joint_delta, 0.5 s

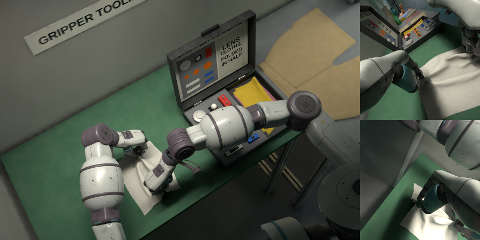R joints 129 -16 -88 79 101 -55 -15, 488 500 53, 0 0 -100, -30 95 0, 0, tips 22 48 151, 25 66 153, 9 56 78. L joints 99 79 -54 87 118 -84 -66, 667 552 49, 0 1 -100, -30 95 1, 0, tips 22 -51 151, 31 -67 154, 6 -65 152. Torso joints 284. Base. Camera -41 510 1490, 48 -10 -87, -27 -96 -4

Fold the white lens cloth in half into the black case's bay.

R513501504501511497502500t502518493i503482492m500500500 L510498507498498486509500t502484494i498512495m500502499 B500500500
